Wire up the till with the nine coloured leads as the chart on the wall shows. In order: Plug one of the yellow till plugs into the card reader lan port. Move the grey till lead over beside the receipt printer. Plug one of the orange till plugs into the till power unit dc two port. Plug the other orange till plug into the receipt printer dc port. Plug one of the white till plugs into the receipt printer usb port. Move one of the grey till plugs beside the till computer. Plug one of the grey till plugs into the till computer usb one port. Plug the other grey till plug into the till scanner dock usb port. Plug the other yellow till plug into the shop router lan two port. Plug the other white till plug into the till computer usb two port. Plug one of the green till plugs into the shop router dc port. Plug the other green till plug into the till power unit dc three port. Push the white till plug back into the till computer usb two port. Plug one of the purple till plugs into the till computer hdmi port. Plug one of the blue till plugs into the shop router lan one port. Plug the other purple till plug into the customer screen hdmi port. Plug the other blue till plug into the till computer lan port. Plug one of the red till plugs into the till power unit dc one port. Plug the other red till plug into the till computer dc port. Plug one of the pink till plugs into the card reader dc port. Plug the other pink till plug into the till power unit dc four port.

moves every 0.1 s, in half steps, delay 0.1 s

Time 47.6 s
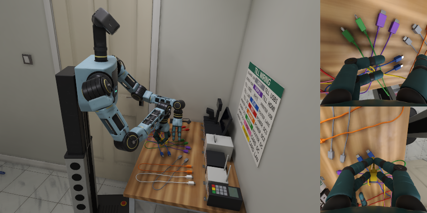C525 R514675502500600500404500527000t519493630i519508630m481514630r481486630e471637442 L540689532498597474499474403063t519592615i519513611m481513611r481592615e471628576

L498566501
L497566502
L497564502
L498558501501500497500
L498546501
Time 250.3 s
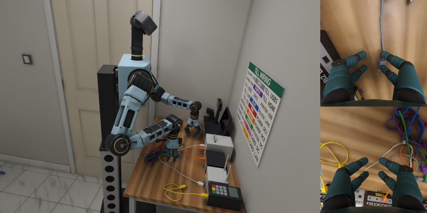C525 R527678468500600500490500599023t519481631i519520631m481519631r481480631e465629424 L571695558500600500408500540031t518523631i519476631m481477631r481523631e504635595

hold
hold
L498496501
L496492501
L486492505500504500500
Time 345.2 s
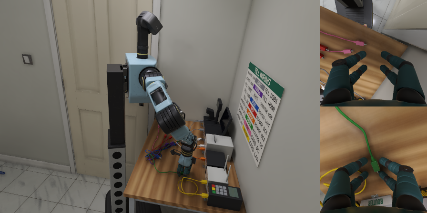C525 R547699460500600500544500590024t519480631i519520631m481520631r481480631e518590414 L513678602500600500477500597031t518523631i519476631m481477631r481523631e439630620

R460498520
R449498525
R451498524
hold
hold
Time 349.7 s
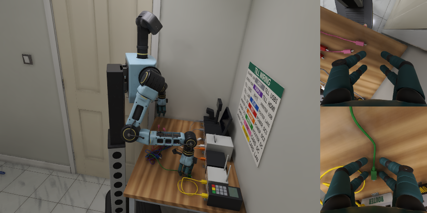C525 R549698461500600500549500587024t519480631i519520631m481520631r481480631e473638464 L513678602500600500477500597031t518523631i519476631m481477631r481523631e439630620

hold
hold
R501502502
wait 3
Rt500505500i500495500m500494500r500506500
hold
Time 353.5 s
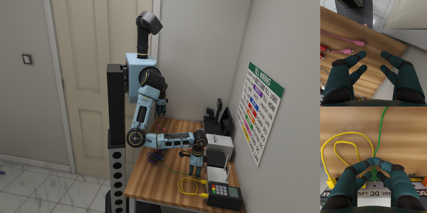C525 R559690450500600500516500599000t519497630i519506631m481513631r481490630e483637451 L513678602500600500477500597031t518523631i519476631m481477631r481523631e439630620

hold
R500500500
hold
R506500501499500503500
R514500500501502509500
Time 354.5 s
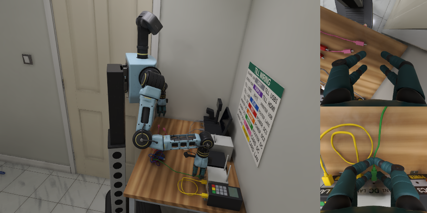C525 R564690450495600500517500599000t519497630i519506631m481513631r481490630e490638450 L513678602500600500477500597031t518523631i519476631m481477631r481523631e439630620

R510498498500500500500
R510500498
R513498498
R516498499
R518498497
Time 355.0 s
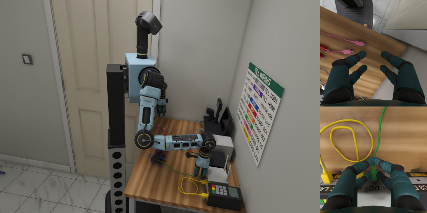C525 R566690449494600501517500599000t519497630i519506631m481513631r481489631e493638450 L512678602500600500477500597031t518523631i519476631m481477631r481523631e439630620

R518498497
R521498495
R522498497
hold
R513500498
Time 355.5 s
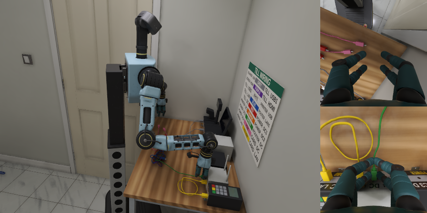C525 R567690449494600501517500598000t519497630i519506631m481513631r481489631e495638450 L512678602501600500477500597031t518523631i519476631m481477631r481523631e439630620

hold
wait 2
R507498500t499524484i500463470m500463474r500537474
R503498501t500510493i500480486m500477488r500522488
R500498500t500493499i500503497m500497498r500501498
R501494502t500487501i500512500m500505500r500493500
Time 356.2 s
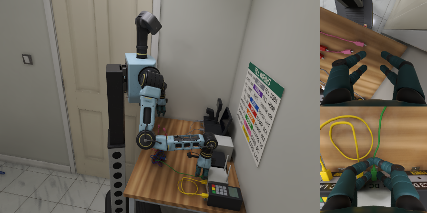C525 R567690449494600501517500599000t519495630i519506631m481513631r481489631e494638450 L512678602500600500477500597031t518523631i519476631m481477631r481523631e439630620

R497476502499500496500t500488501i500514501r500493500
R492454510498500494500i500511502m500505501r500494501e485500506
R491440543499500491500i500504501m500502501r500497501e484506516
R494436579499500491500r500500501e495512528
R502446615r500501500e510516539
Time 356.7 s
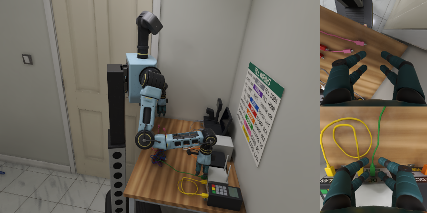C525 R567683453498600500517501599020t519482631i519518631m481518631r481481631e492639452 L513678602500600500477500597031t518523631i519476631m481477631r481523631e439630620

R509458635e527518547
R513470645e538520554
R515474648e545518561
R515474648502498499500e548516566
R515474648e553512566
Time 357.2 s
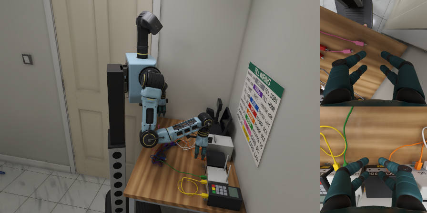C525 R569675480500600499517501599020t519482631i519518631m481518631r481482631e499642463 L513678602500600500477500597031t518523631i519476631m481477631r481523631e439630620

R515474648e569502540
R514478646e584492520
R513484642e581488526
R512494630
R508512599
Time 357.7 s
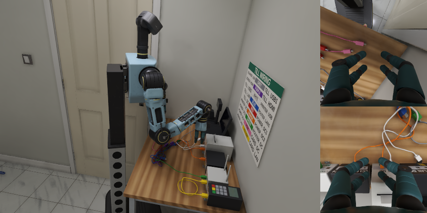C525 R573671513500600498516502599020t519482631i519518631m481518631r481482631e514642471 L513678602500600500477500597031t518523631i519476631m481477631r481523631e439630620

R504528565
R500528532
hold
hold
hold
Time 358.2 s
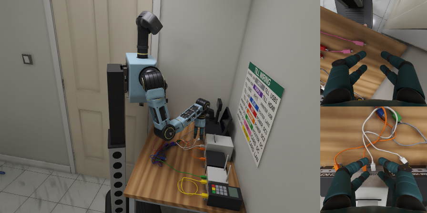C525 R573675522500600499516501599020t519482631i519518631m481518631r481482631e516642476 L513678603500600500477500597031t518523631i519476631m481477631r481523631e438630620

hold
R499500498
R498512497t500501500i500496499m500495499r500504499
R497532495t500505499i500490497m500490497r500509497
R495552493t500501500i500496499m500496499r500504499
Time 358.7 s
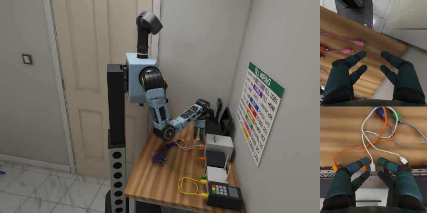C525 R573677521500600499516500599015t519484630i519514630m481514631r481486630e516642475 L513678603500600500477500597031t518523631i519476631m481477631r481523631e438630620

R495566493i500502501m500502501r500498501
R497568495m500505501
R495562496
R495546496502498499500i500502500
R496526498
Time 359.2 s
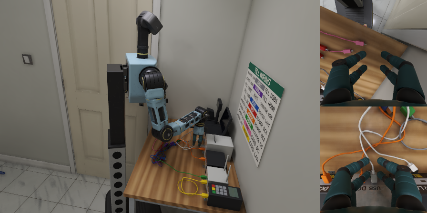C525 R573690521500600499516501599016t519484631i519516631m481516631r481484631e513642474 L513678603500600500477500597031t518523631i519476631m481477631r481523631e439630620

hold
hold
hold
R499500498
Rt500503501i500496500m500496500r500505500
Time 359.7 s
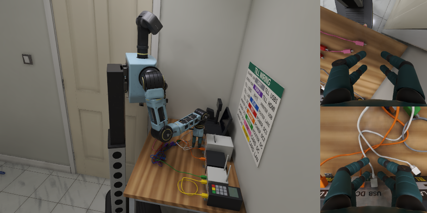C525 R573691521501600500516500599017t519484631i519517631m481517631r481484631e513642473 L513678603500600500477500597031t518523631i519476631m481477631r481523631e439630620

Rt500504501i500495500
Rt500504500m500495500r500506500
Rt500506500i500495500m500495500r500506500
Rt500506500i500495500m500495500r500506500
Rt500505500i500495500m500495500r500506500
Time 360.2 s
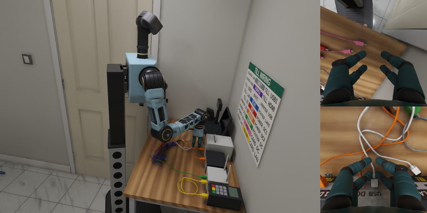C525 R573691521501600500516500599004t519490631i519510631m481511631r481491632e513642473 L513678602500600500477500597031t518523631i519476631m481477631r481523631e439630620

Rt500506500i500495500m500501500r500501500
Rt500506499i500495500m500500499r500500499
Rt500506499i500495500m500500499
Rt500506499i500494499
Rt500504499r500502499
R499496498t500512494i500482491m500483493r500517492
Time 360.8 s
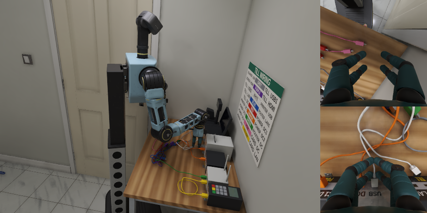C525 R573692521501600500516500599000t519495633i519507633m481512631r481491631e513642473 L513678603500600500477500597031t518523631i519476631m481477631r481523631e439630620

R500494500t500523485i500467477m500468481r500532480
R501494502t500530477i500458463m500459468r500540467
R502496503t499529479i500458464
hold
R503498501m500460469
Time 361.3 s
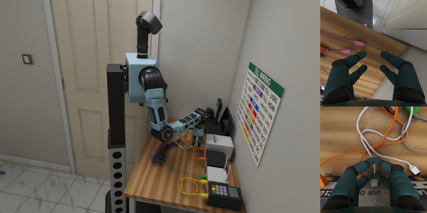C525 R573691521500600500516500599000t519497631i519506632m481510631r481494631e513642474 L513678603500600500477500597031t518523631i519476631m481477631r481523631e439630620

Rt500528480
hold
R502498499500500500500
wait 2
R506498498
R509498499
R510498498
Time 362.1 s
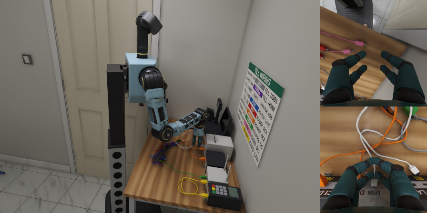C525 R573691521500600500516500599000t519497631i519506632m481510631r481494631e514642474 L513678603500600500477500597031t518523631i519476631m481477631r481523631e439630620

R513500498
R517500496
hold
hold
hold
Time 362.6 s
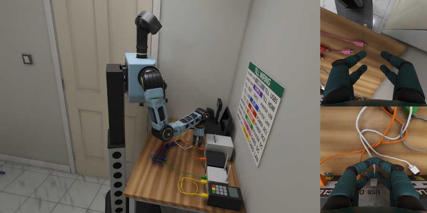C525 R573691521500600500515500599000t519497631i519506632m481510631r481494631e514642474 L512678603501600500477500597031t518523631i519476631m481477631r481523631e439630620

hold
R508500497t500525482i500461468m500463472r500537471
R502498499t500511492i500477484m500477486r500522486
Rt500492499i500501497m500499498r500499498
R500496500t500485500i500513499m500509500r500488500
R497476499t500485501m500510501r500487501
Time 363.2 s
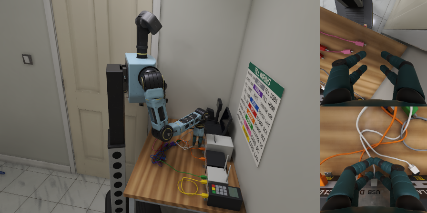C525 R574691521500600500516500599000t519492630i519506630m481511630r481491630e514642474 L513678603500600500477500597031t518523631i519476631m481477631r481523631e439630620

R491456508500496500500t500491501i500511501m500511501r500487501
R491448540500482500500m500505500r500493500
R493454578500464500500m500501500r500499500
R501478607500446500500m500499500r500502500
R509502615500436500500
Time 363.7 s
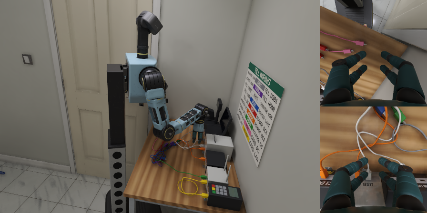C525 R573683531500600500499500600022t519481631i519519631m481520631r481480631e519641479 L513678602500600500477500597031t518523631i519476631m481477631r481523631e439630620

R512520599500438500500m500499500
R512524574500448500500
R507518541502466499500
hold
hold
